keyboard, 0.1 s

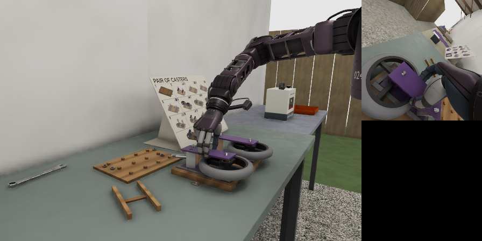R 82 228 667, -5 100 1, -55 -1 -83, 45, tips 13 9 105, 20 67 105, 6 67 105, -8 35 48, -18 35 43. Base. Camera 307, 0 21 98, 100 -1 0

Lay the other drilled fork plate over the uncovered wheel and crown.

> d1 x15
